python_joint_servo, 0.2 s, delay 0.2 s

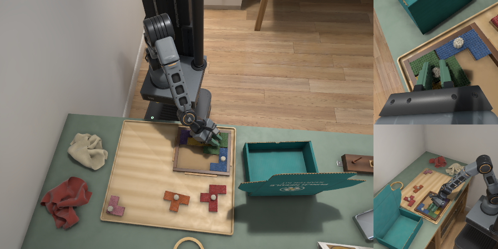R joints -35 19 123 -90 -29 -122, 399 345 50, 16 71 -69, 97 -22 0, 19. Torso joints 373. Base. Camera 806 371 1066, -41 -15 -90, -23 97 -6
arm.servo_j([-0.602, 0.335, 2.141, -1.572, -0.513, -2.135])
arm.gripper.move(0.019)
torso.move(0.373)
base.move(0.000, 0.000, 0.000)

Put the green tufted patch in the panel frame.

arm.servo_j([-0.599, 0.340, 2.144, -1.549, -0.521, -2.159])
arm.gripper.move(0.034)
